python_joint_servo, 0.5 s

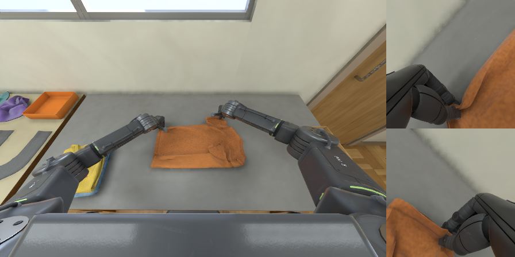R joints 58 32 -80 76 30 -52 62, 633 -163 813, 5 0 -100, 100 -2 5, 0, tips 13 31 105, 21 40 105, 4 41 106, -11 39 102, -23 40 91. L joints 39 40 -61 92 25 -53 47, 566 176 794, 4 0 -100, -99 14 -4, 0, tips 10 -31 105, 15 -42 105, 3 -42 106, -11 -38 103, -23 -40 92. Torso joints 745. Base. Head 0 54. Camera 126 0 1405, 58 0 -82, 0 -100 0
right.servo_j([1.016, 0.562, -1.393, 1.329, 0.528, -0.915, 1.077])
right.gripper.move(0.000)
right.move_thumb(0.013, 0.031, 0.105)
right.move_index(0.021, 0.040, 0.105)
right.move_middle(0.004, 0.041, 0.106)
right.move_ring(-0.011, 0.039, 0.102)
right.move_little(-0.023, 0.040, 0.091)
left.servo_j([0.680, 0.694, -1.065, 1.598, 0.434, -0.925, 0.812])
left.gripper.move(0.000)
left.move_thumb(0.010, -0.031, 0.105)
left.move_index(0.015, -0.042, 0.105)
left.move_middle(0.003, -0.042, 0.106)
left.move_ring(-0.011, -0.038, 0.103)
left.move_little(-0.023, -0.040, 0.092)
torso.move(0.745)
base.move(0.000, 0.000, 0.000)
head.move(0.001, 0.951)

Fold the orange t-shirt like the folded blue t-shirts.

right.servo_j([1.029, 0.510, -1.374, 1.203, 0.528, -0.879, 1.064])
right.move_thumb(0.015, 0.051, 0.096)
right.move_index(0.017, 0.030, 0.101)
right.move_middle(0.004, 0.036, 0.103)
left.servo_j([0.678, 0.693, -1.067, 1.592, 0.432, -0.919, 0.812])
left.move_thumb(0.015, -0.054, 0.096)
left.move_index(0.016, -0.030, 0.100)
left.move_middle(0.004, -0.035, 0.103)
left.move_little(-0.023, -0.041, 0.092)
